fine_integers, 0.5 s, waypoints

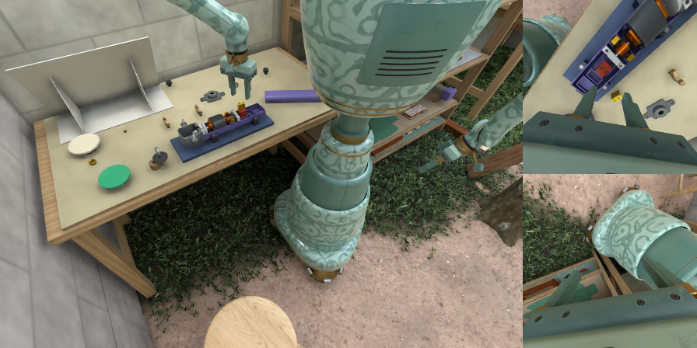R -23 -343 644, 11 44 -89, -53 78 32, 110. L 135 363 884, 0 0 -100, 47 89 0, 46. Base. Camera -665 310 1408, 64 -1 -77, -3 -100 -1
-2286,-34317,64392,-7584,27416,5999,11000,13489,36309,88365,7525,30480,6,4561,0,0,0

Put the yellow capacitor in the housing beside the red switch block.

-2285,-34329,64393,-7586,27418,5999,11000,17369,36668,85892,-1376,31326,88,4561,2,-7,-4
